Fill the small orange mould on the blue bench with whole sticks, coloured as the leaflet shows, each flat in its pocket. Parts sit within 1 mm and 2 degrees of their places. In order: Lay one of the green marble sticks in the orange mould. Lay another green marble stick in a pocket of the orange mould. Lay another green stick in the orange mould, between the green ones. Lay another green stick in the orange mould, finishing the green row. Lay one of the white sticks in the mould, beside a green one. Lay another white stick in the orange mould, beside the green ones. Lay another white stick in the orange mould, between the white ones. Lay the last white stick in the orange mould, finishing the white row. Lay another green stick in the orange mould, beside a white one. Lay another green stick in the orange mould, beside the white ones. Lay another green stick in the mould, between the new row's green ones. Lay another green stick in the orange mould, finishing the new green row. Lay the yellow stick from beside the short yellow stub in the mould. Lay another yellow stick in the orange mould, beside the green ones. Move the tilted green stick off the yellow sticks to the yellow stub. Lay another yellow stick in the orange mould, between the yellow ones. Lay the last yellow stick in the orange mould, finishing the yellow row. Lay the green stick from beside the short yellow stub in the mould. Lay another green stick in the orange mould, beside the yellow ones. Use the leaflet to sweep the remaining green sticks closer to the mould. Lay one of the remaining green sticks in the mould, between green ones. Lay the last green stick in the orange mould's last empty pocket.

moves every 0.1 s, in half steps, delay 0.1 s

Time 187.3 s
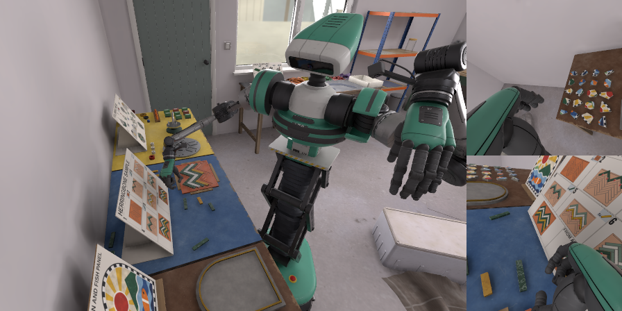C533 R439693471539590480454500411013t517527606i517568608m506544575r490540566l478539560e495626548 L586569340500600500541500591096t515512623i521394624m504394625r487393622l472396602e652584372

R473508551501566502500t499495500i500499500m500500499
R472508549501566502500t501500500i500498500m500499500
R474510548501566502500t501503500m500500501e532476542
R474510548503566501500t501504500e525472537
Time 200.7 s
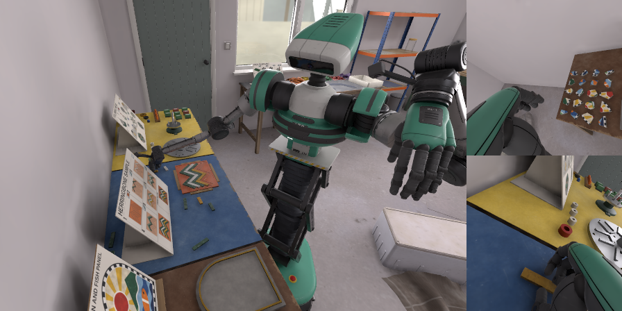C533 R391711518480598494467500595011t518529607i517566608m507544574r490540566l479539560e488635515 L586569340500600500541500591096t515512623i521394624m504394625r487393622l472396602e652584372

Rt500503500i500497500
Rt500505500i501495500
R500498500i501495500
Ri501495500
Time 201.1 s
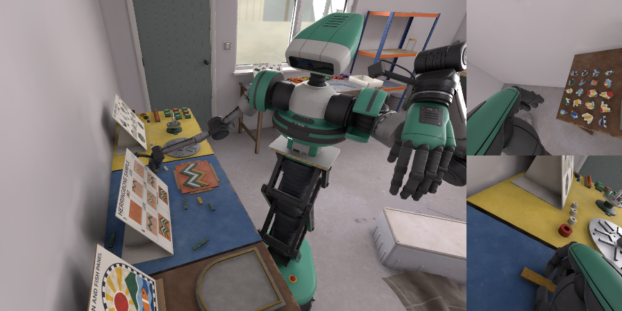C533 R391711518480598494467500595006t518532607i518562608m507544574r490540566l479539560e488635515 L586569340500600500541500591096t515512623i521394624m504394625r487393622l472396602e652584372

R500498500i500495500
Rt500501500i500497500
Rt500499499i500498499l500500499
Rt501502497i501497497m500500498r500501498l500501498
Rm500500497r500500497l501500497
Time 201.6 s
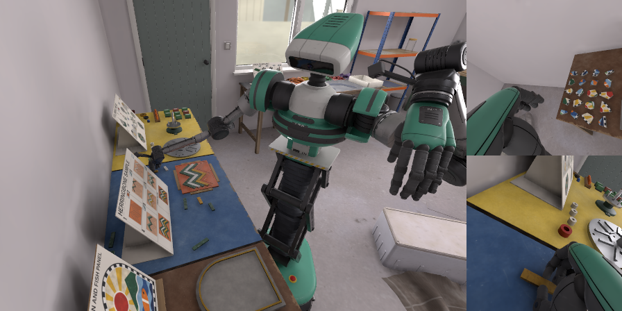C533 R391711518480598494467500595003t517533607i518559608m507544574r490540566l478539559e488635515 L586569340500600500541500591096t515512623i521394624m504394625r487393622l472396602e652584372

Rt501505498i501495498m500500497r500500497l501501497
Rt500505498m500500497r500500497
Ri501493498m500500497r500500497l501500498
Ri501494497m500500497r500500497l500500498
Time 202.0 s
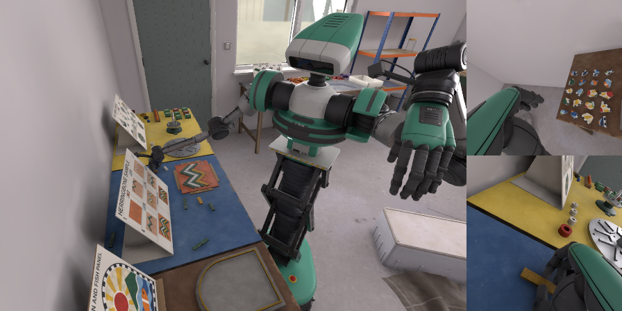C533 R391711518480598494467500595003t518533606i519559608m507544570r490540562l479540556e488635515 L586569340500600500541500591096t515512623i521394624m504394625r487393622l472396602e652584372

hold
Rm500500497r500501497l500500498
hold
R500498500m500500497r500501498l500501498
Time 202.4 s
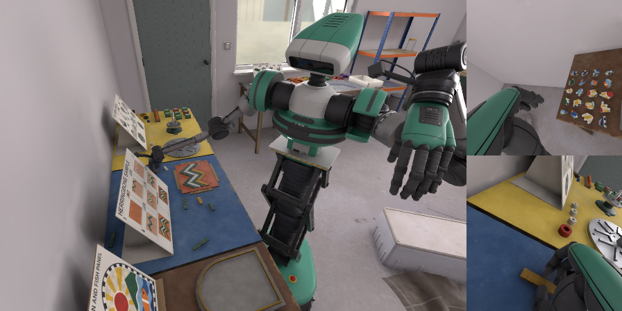C533 R391711518480598494467500595003t518533607i519558608m507544566r490541559l479540554e488635515 L586569340500600500541500591096t515512623i521394624m504394625r487393622l472396602e652584372

R500492500
R501484502m500501498r500501498l500501498
R506470503500498500500
R517458507500494500500
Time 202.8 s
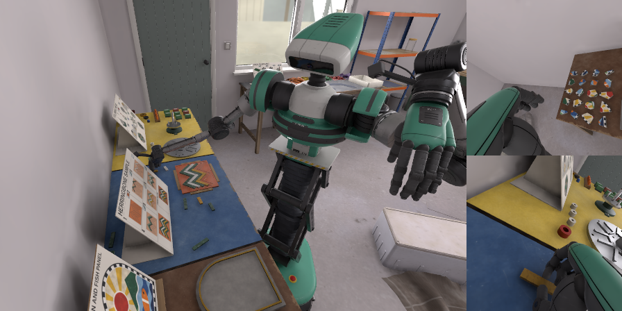C533 R391709518480598493467500595003t518533607i519558608m507544564r490541557l478541552e488636516 L586569340500600500541500591096t515512623i521394624m504394625r487393622l472396602e652584372

R548460512502482499500m500500499r499502499l500501500
R580468520506470499500
R603480526506464499500
R611488528506460499500e605498613
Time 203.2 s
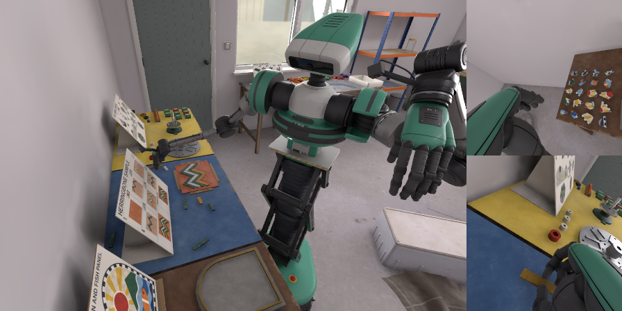C533 R400702520481598493457498590003t518533607i519558608m507545563r490543556l478542551e499640531 L585569340500600500541500591096t515512623i521394624m504394625r487393622l472396602e652584372

R614494529506460499500e606484606
R613496527507458501500e607472594
R613498527507458501500e609462582
R613498527507460501500e607448574
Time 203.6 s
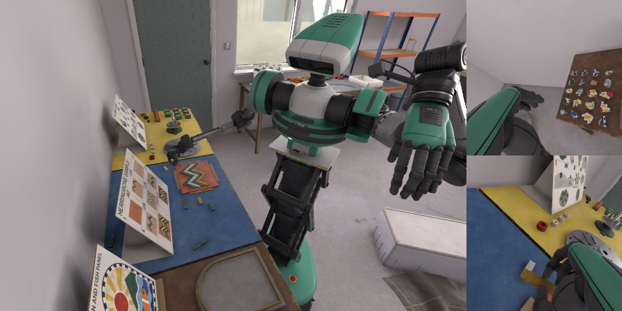C533 R423700526483598493433494574003t518533607i519558608m507545563r490543556l478542551e521638553 L586569340500600500541500591096t515512623i521394624m504394625r487393622l472396602e652584372

R613500527505460502500
R613504527505460502500e618450540
R598510524505464502500e617468513
R579516518504472503500
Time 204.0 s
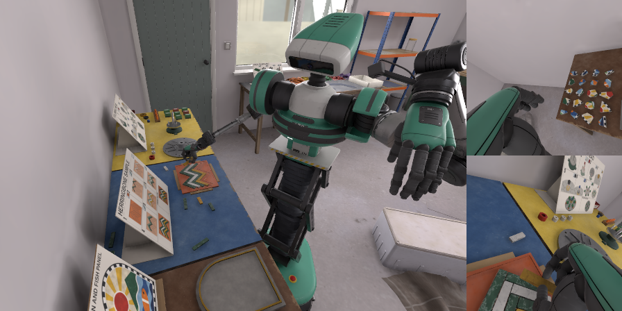C533 R446699531484598493415490552003t518533607i519558608m507545563r490543556l478542551e544627565 L586569340500600500541500591096t515512623i521394624m504394625r487393622l472396602e652584372

R549524510501482502500
R522530506500492500500
R504522503
hold
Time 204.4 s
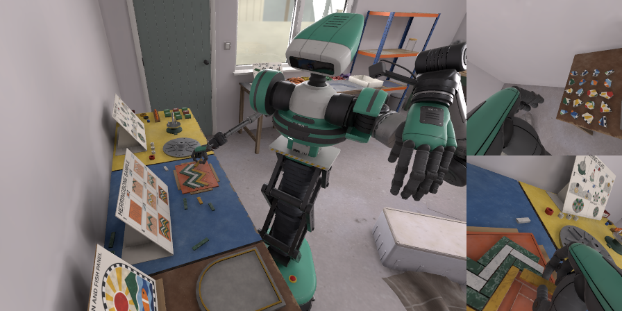C533 R458704534484598493409488539003t518533607i519558608m507545563r490543556l478542551e556625565 L586569340500600500541500591096t515512623i521394624m504394625r487393622l472396602e652584372

R502500499500500500500
R502500499
hold
hold
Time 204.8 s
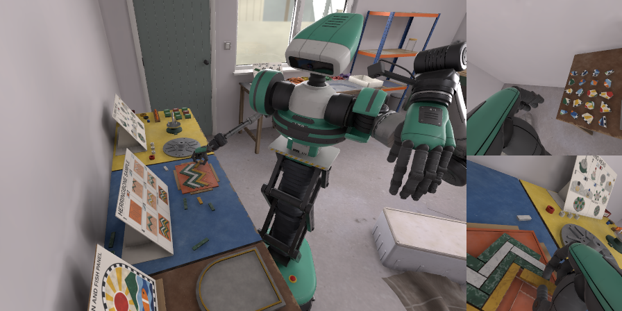C533 R458705534484598493409488539003t518533607i519558608m507545563r490543556l478542551e557625565 L586569340500600500541500591096t515512623i521394624m504394625r487393622l472396602e652584372

R496504502
R492508502497502499500
R490510503
R493510504
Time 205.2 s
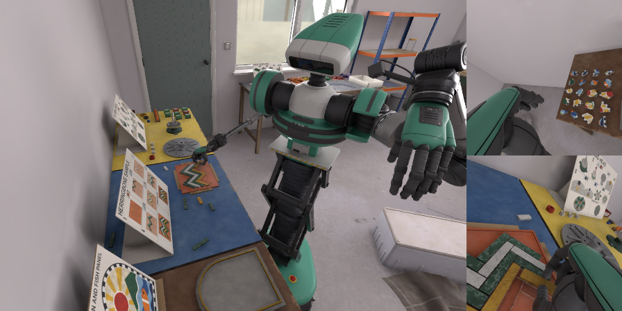C533 R457706534484598492409488539003t518533607i519558608m507545563r490543556l478542551e556625565 L586569340500600500541500591096t515512623i521394624m504394625r487393622l472396602e652584372

R495510503
R496510502
R497506499
R501504497498500501500
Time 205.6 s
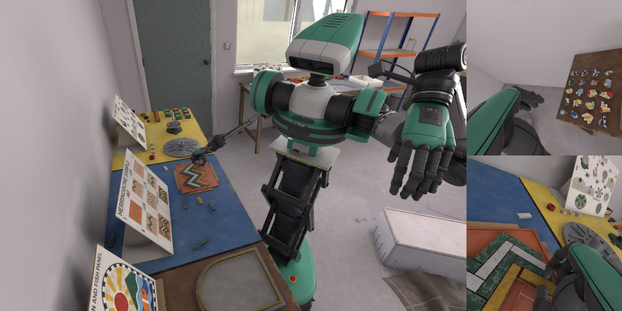C533 R456708535484598492409489540003t518533607i519558608m507545563r490543556l478542551e555627564 L586569340500600500541500591096t515512623i521394624m504394625r487393622l472396602e652584372

R502504495496500502500
R502502495495500503500
R502502495
hold
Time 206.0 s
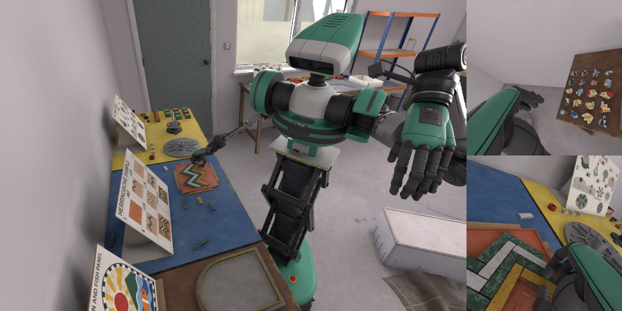C533 R456709534483598490409488540003t518533607i519558608m507545563r490543556l478542551e555627563 L586569340500600500541500591096t515512623i521394624m504394625r487393622l472396602e652584372

hold
hold
Rt499503498i500496498
Rt500501500i500499500
Rt500499500i500501500
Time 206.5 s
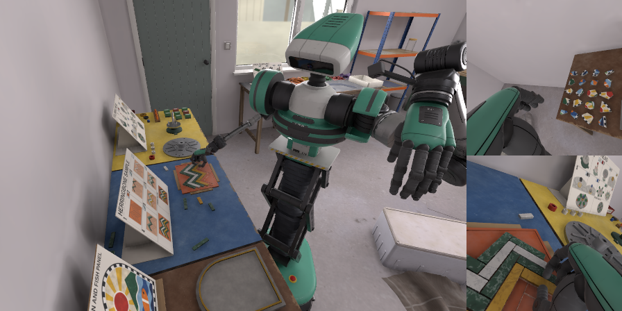C533 R456709533483598489409488540003t518533607i518559608m507545563r490543556l478542551e556628563 L586569340500600500541500591096t515512623i521394624m504394625r487393622l472396602e652584372

Rt500498500i500502500
Rt500497500i500503500
Rt500496500i500503500
Ri500504500
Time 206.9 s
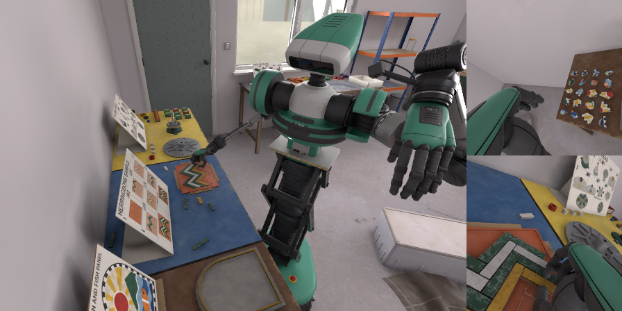C533 R456709533483598489409488540007t518531607i518561608m507545563r490543556l478542551e556628563 L586569340500600500541500591096t515512623i521394624m504394625r487393622l472396602e652584372

hold
hold
Ri499502500m500499505r500498504l501498503
Rm500498507r500499503l500499503
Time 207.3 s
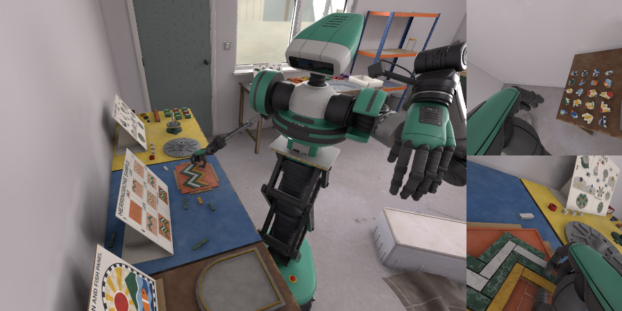C533 R456709533483598489409488540011t518528607i518564608m507545563r490543556l478542551e556628563 L586569340500600500541500591096t515512623i521394624m504394625r487393622l472396602e652584372

Rm500499507r500498506l501498505
Rm500500506l500500503
Ri500499500r500500504l500500503
Rm500501503r500500502l500500502
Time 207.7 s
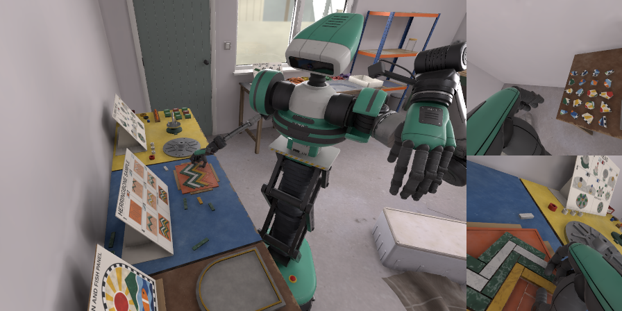C533 R456709533483598489409488540011t518528607i517566608m507543572r490541562l478540557e556628563 L586569340500600500541500591096t515512623i521394624m504394625r487393622l472396602e652584372

R499490498r500500502
R498470492500498500500r500500502l501500501
R495456471499490498500r500500502l501500501e499488510
R489460431498478496500e480496509
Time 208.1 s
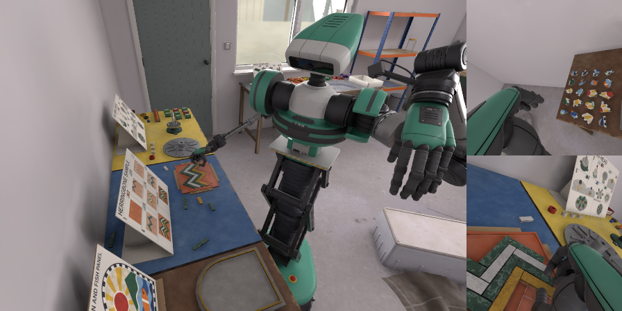C533 R456704531483598489408489538011t518528607i517565608m507544574r490541565l478540558e556626564 L586569340500600500541500591096t515512623i521394624m504394625r487393622l472396602e652584372

R484474397497468495500r500499501l500499501
R482486380496462493500
R483496377494460494500
R483500377496462493500e409510497
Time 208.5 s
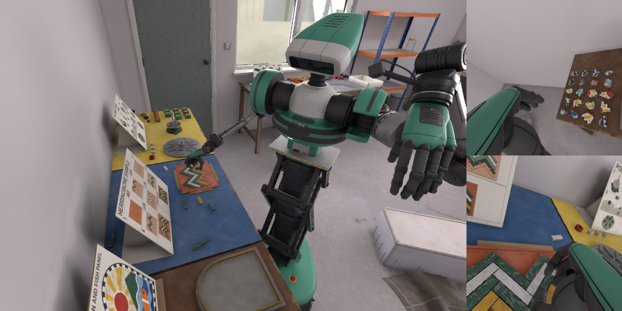C533 R453700511490598484402493517011t518528607i517565608m507544574r490540566l478539559e548627565 L586569340500600500541500591096t515512623i521394624m504394625r487393622l472396602e652584372

R483500377496462493500e401510490
R483500377496462493500e396508482
R485502385497464495500
R485502401499468494500
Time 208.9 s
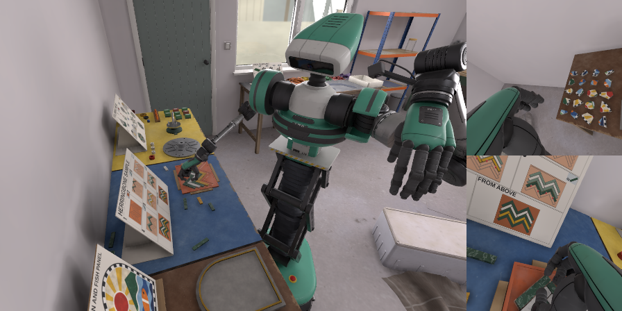C533 R450701486499598480400497490011t518528607i517565608m507544574r490540566l478539559e528629563 L586569340500600500541500591096t515512623i521394624m504394625r487393622l472396602e652584372

R489506426500476496500
R493510454499484498500
R497512474497492499500
hold
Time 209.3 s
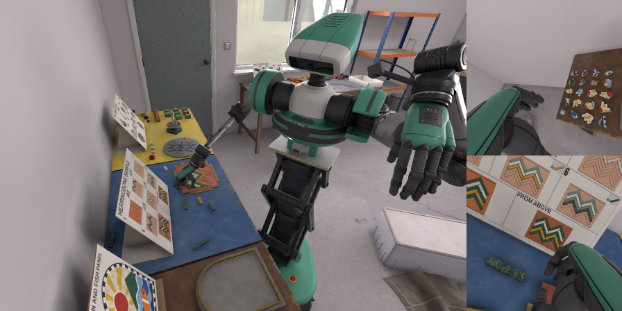C533 R448703472505598480403500475011t518528607i517565608m507544574r490540566l478539559e514631556 L585569340500600500541500591096t515512623i521394624m504394625r487393622l472396602e652584372

R501502497
R500500500500500500500
hold
R500502488
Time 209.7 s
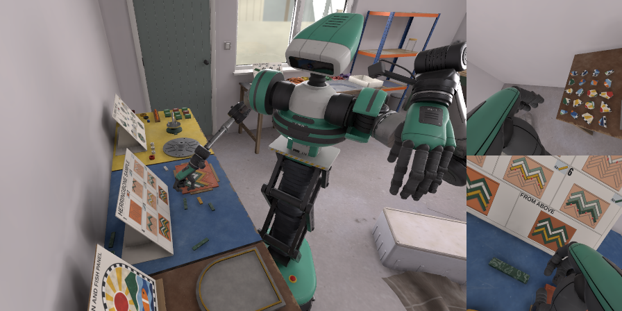C533 R448703471505598480403500474011t518528607i517565608m507544574r490540566l478539559e514632556 L586569340500600500541500591096t515512623i521394624m504394625r487393622l472396602e652584372

R505510463
R509516442
R510520435
R509522445
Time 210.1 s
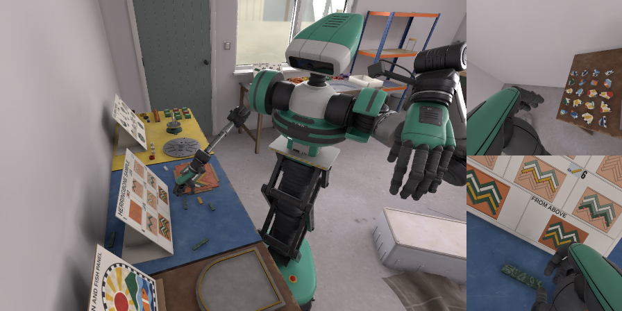C533 R449706463505598480403500474011t518528607i517565608m507544574r490540566l478539559e513636551 L586569340500600500541500591096t515512623i521394624m504394625r487393622l472396602e652584372

R506522465
R503518485e494508485
R501514497e494502494
R498508501e499500498
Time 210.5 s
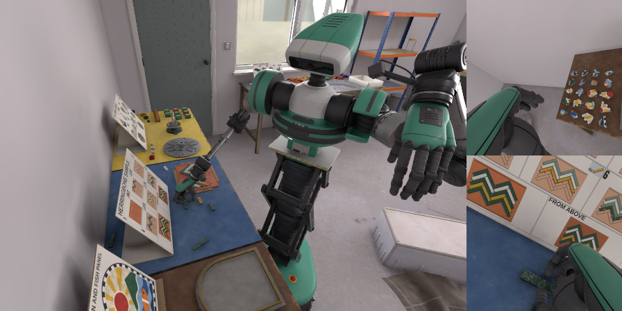C533 R450710457505598480403500475011t518528607i517565608m507544574r490540566l478539559e513641544 L586569340500600500541500591096t515512623i521394624m504394625r487393622l472396602e652584372

R500504500
hold
hold
hold
Rt500505500i501495500
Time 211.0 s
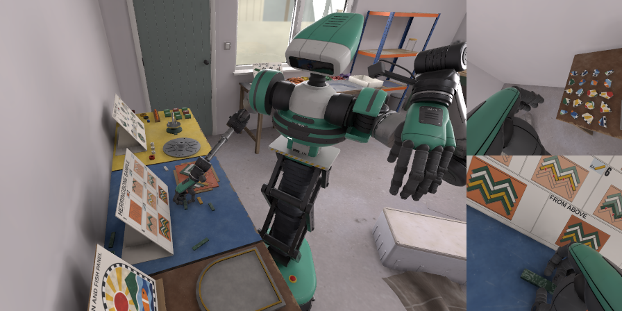C533 R450711457505598480403500474011t518528607i517565608m507544574r490540566l478539559e513641544 L586569340500600500541500591096t515512623i521394624m504394625r487393622l472396602e652584372

R500498500
Ri501494500
Rt500502500i501494500
Ri500494500
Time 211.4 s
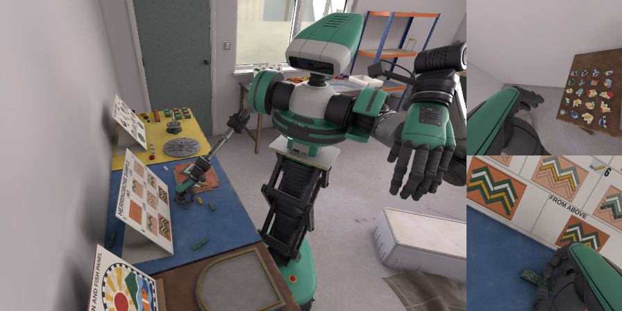C533 R450711457505598480403500475003t518533607i519559609m507544574r490540566l478539559e513641544 L586569340500600500541500591096t515512623i521394624m504394625r487393622l472396602e652584372

Rt500499499i500498499
Rt500502498i500497497m500500499r500500498l501500499
Rt500505497i501496496m500500497r500500497l501501497
hold
Rt500506497i501493497m500500497r500500497l501500497
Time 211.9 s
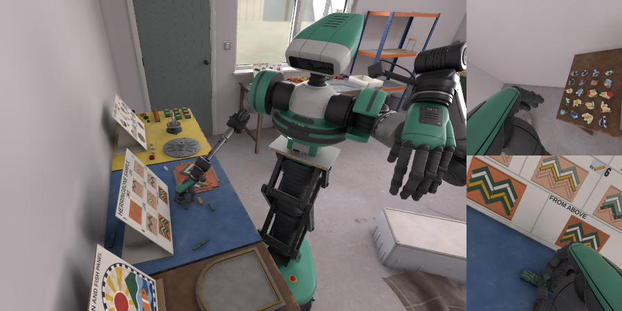C533 R450711457505598480403500475003t518532607i518558608m507544572r490540564l479539558e513641544 L586569340500600500541500591096t515512623i521394624m504394625r487393622l472396602e652584372

Rt500505497m500500497r500500497l501500498
Rm500500497l500500498
Rm500500497r500500497l500500498
hold
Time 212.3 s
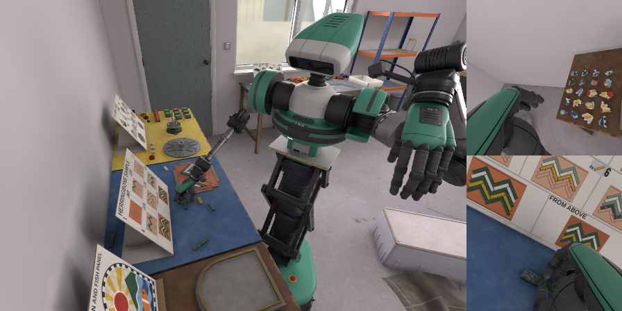C533 R450711457505598480403500475003t518533607i518558609m507544568r490540560l479540554e513641544 L586569340500600500541500591096t515512623i521394624m504394625r487393622l472396602e652584372

Rm500500497r500501497l500501498
R500496500
R500490500m500500497r500501498l500501498
R501480502500498500500
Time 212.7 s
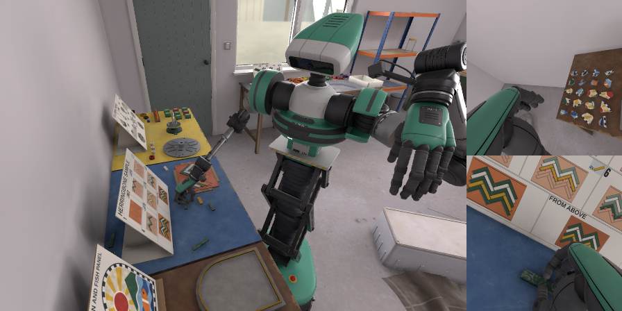C533 R450710457505598480403500475003t518533607i518558609m507544565r490541558l478541552e513641544 L586569340500600500541500591096t515512623i521394624m504394625r487393622l472396602e652584372

R504464507500496500500
R514454522498486501500m500501499r500501499l500501499
R533452548494466501500
R549460569490450503500
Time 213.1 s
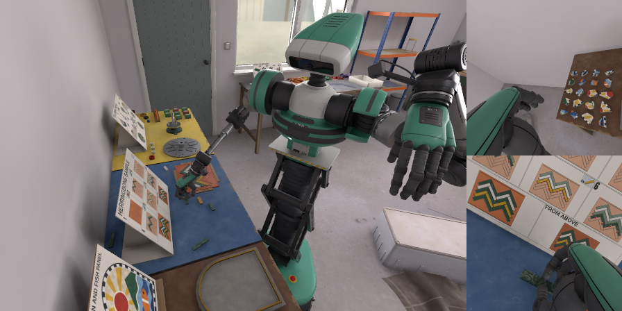C533 R452703459506598480405499468004t518533607i518558609m507545563r490542556l478542551e512637549 L586569340500600500541500591096t515512623i521394624m504394625r487393622l472396602e652584372

R557470578490442503500r499502499
R552480570490446503500
R538488548491462500500e473404533
R524494530495476498500e488446516
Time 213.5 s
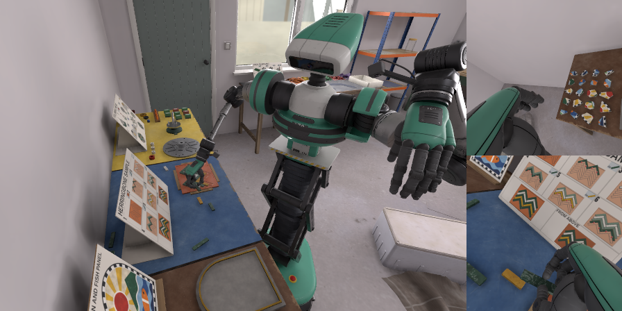C533 R464697475512596476425493434004t518533607i518558609m507545563r489543555l478542551e507608568 L586569341499600500541500591096t515512623i521394624m504394625r487393622l472396602e652584372

R516496525497482499500e502470512
R515496528497482499500e524492514
R516498530497482499500e538508516
R517496527496480500500e544514514
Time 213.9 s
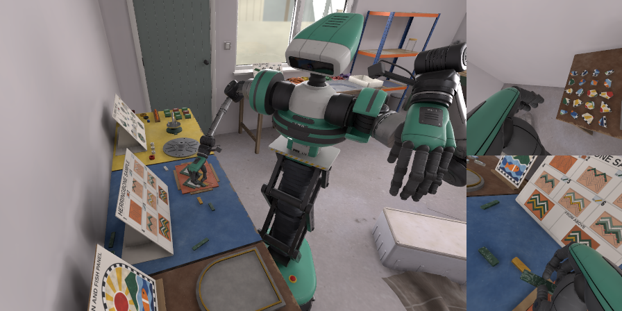C533 R467696480516596476433492426004t518533607i518558609m507545563r489543555l478542551e509605570 L585569340500600500541500591096t515512623i521394624m504394625r487393622l472396602e652584372

R520500537496478500500e551516513
R521502546495474498500e568530511
R522502552495470498500e577546503
R522506552493470499500e576554493
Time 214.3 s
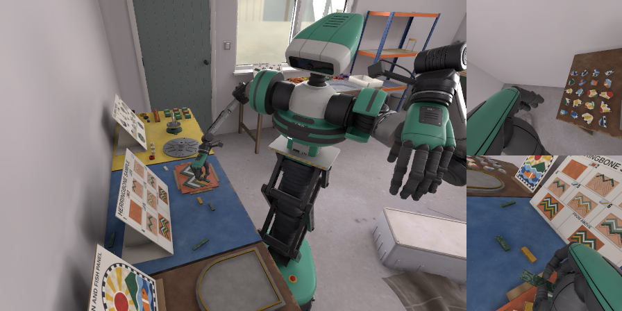C533 R471696488520595476446490417004t518533607i518558609m507545563r489543555l478542551e520609573 L586569340500600500541500591096t515512623i521394624m504394625r487393622l472396602e652584372

R515524553495478498500e563560481
R506538545495484498500e543558474
R503542526e520544478
R500532509
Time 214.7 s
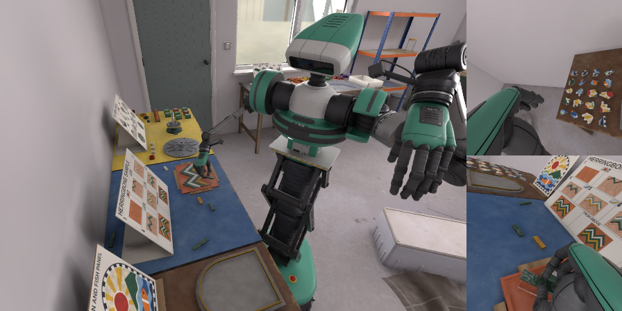C533 R474702498524594474458486410004t518533607i518558609m507545563r489543555l478542551e534623568 L586569340500600500541500591096t515512623i521394624m504394625r487393622l472396602e652584372

hold
hold
hold
R501506493499500498500
